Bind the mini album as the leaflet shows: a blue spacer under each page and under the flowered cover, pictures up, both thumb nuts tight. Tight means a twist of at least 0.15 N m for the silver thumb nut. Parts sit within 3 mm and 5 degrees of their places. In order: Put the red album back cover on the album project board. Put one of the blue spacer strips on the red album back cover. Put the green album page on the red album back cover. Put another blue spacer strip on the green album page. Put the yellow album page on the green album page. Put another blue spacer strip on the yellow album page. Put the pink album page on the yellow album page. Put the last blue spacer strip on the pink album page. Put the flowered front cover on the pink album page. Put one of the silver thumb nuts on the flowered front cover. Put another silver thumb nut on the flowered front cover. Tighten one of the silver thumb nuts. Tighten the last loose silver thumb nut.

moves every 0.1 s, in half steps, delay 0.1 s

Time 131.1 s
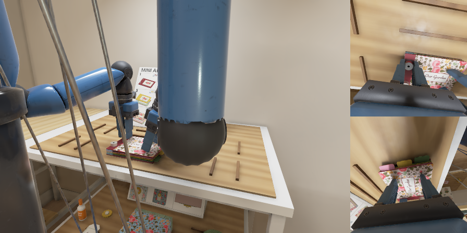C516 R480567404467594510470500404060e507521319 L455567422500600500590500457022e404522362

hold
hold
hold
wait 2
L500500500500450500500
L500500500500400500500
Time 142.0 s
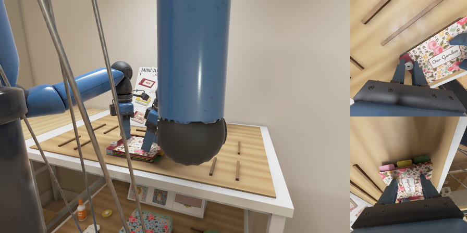C516 R480567404467594510470500404060e507521319 L455567422500600500537500407022e404522362

L500500500500616500500
L500500500500618500500
L500500500502618500500
L500500500502618500500
L500500500500618500500
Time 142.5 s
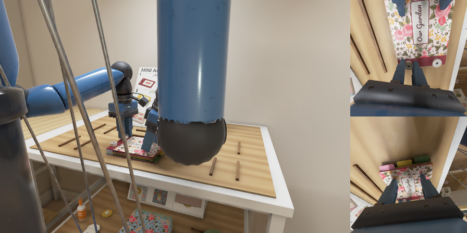C516 R480567404467594510470500404060e507521319 L454567422500600500425501434022e404522362

L500500500500618500500
L500500500500618502500
L500500500500618502500
L500500500500618500500
L500500500500616500500
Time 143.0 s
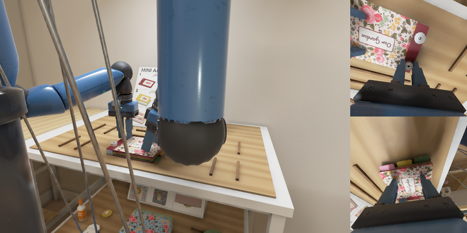C516 R480567404467594510470500404060e507521319 L455567422500600500404500528021e404522362

L500500500500616500500
L500500500500618500500
L500500500500618502500
L500500500500618502500
L500500500500618500500
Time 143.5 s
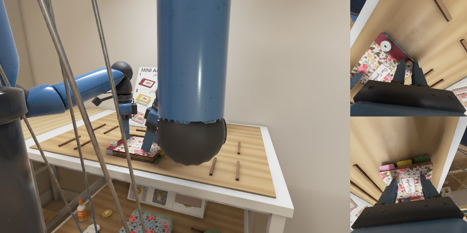C516 R480567404467594510470500404060e507521319 L455567422500600500494500600021e404522362

L500500500500618500500
L500500500500618500500
L500500500500618500500
L500500500500618500500
L500500500500618500500
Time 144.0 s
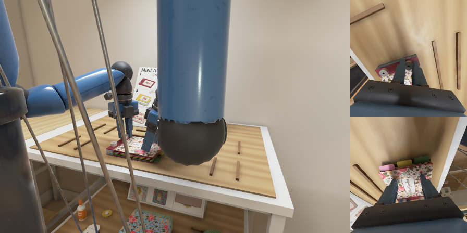C516 R480567404467594510470500404060e507521319 L455567422500600500587500549021e404522362

L500500500500618500500
L500500500500616500500
L500500500500608500511
L500500500500568500500
L500500500500524500500
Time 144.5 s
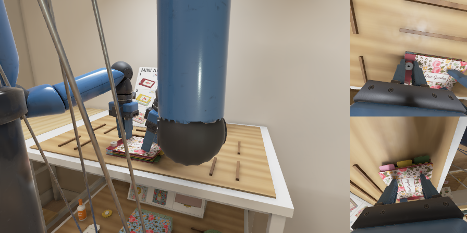C516 R480567404467594510470500404060e507521319 L454567422500600500590500457021e404522362

L500498500500504500500
hold
hold
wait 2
L500500502500454500500
L500500502500406500500
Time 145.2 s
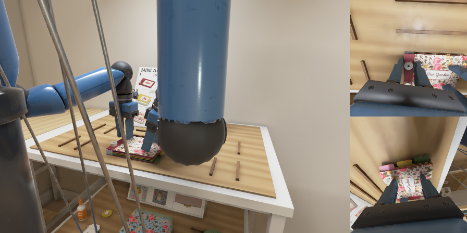C516 R480567404467594510470500404060e507521319 L454567422500600500590500456032e404522362

L500500500500390500500
L500500500500388500500
L502500500500388500500
L502500500500390500500
L500500500500390500500
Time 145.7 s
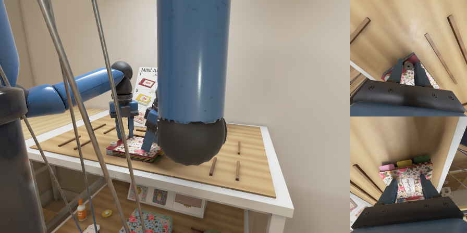C516 R480567404467594510470500404060e507521319 L455567422500600500581500559032e404522362

L500500500500388500500
L500500500500388500500
L500500500500388500500
L500500500500390500500
L500500500500390500500
